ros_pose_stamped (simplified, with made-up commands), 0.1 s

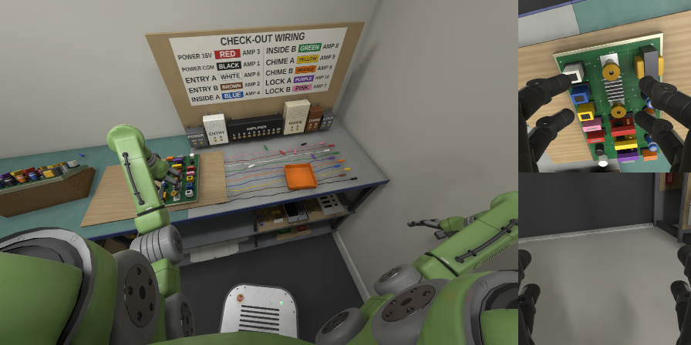R 318 -543 126, 0 0 -100, 98 20 0, 126, tips 18 -74 147, 18 74 147, -18 74 147, -18 -74 147. L 462 401 152, 10 1 -100, -5 100 1, 60, tips 19 38 147, 18 -38 147, -18 -37 147, -18 38 146. Base. Camera 107 6 719, 62 5 -79, 9 -100 0
right_pose: {position: {x: 0.3183, y: -0.5426, z: 0.1262}, orientation: {x: 0.631, y: 0.776, z: 0.001, w: 0.000}}
right_gripper: {position: 0.1261}
right_thumb: {thumb_x: 0.0184, thumb_y: -0.0738, thumb_z: 0.1467}
right_index: {index_x: 0.0184, index_y: 0.0737, index_z: 0.1467}
right_middle: {middle_x: -0.0184, middle_y: 0.0737, middle_z: 0.1467}
right_ring: {ring_x: -0.0184, ring_y: -0.0737, ring_z: 0.1467}
left_pose: {position: {x: 0.4625, y: 0.4013, z: 0.1515}, orientation: {x: -0.027, y: 0.998, z: 0.004, w: 0.050}}
left_gripper: {position: 0.0596}
left_thumb: {thumb_x: 0.0186, thumb_y: 0.0378, thumb_z: 0.1465}
left_index: {index_x: 0.0184, index_y: -0.0377, index_z: 0.1466}
left_middle: {middle_x: -0.0184, middle_y: -0.0374, middle_z: 0.1467}
left_ring: {ring_x: -0.0184, ring_y: 0.0379, ring_z: 0.1462}
base: {forward: 0.0000, left: 0.0000, turn_left: 0.000}

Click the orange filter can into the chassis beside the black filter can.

right_pose: {position: {x: 0.3185, y: -0.5424, z: 0.1262}, orientation: {x: 0.631, y: 0.776, z: 0.000, w: 0.000}}
right_middle: {middle_x: -0.0184, middle_y: 0.0736, middle_z: 0.1467}
left_pose: {position: {x: 0.4575, y: 0.3982, z: 0.1732}, orientation: {x: -0.027, y: 0.999, z: 0.002, w: 0.046}}
left_gripper: {position: 0.0601}
left_thumb: {thumb_x: 0.0181, thumb_y: 0.0376, thumb_z: 0.1462}
left_index: {index_x: 0.0184, index_y: -0.0381, index_z: 0.1466}
left_middle: {middle_x: -0.0184, middle_y: -0.0377, middle_z: 0.1467}
left_ring: {ring_x: -0.0184, ring_y: 0.0382, ring_z: 0.1462}
base: {forward: 0.0000, left: 0.0000, turn_left: -0.001}
